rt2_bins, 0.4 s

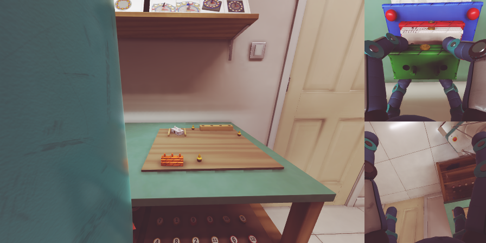R 273 -389 1247, 0 0 -100, 0 100 0, 126, tips 0 -73 123, 72 0 123, 0 72 123, -72 0 123. L 28 772 1000, 2 -2 -100, -98 -22 -2, 59, tips 0 36 123, 36 0 123, 0 -36 123, -36 0 123. Base. Head 60 16. Camera 124 81 1036, 49 83 -27, 86 -51 0

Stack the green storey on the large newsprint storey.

0 128 128 128 128 128 128 0 128 128 128 128 128 128 128 128 128 128 128 128 123 131 119 128 132 135 166 128 128 128 128 128 128 128 128 128 128 128 128 128 128 128 128 128
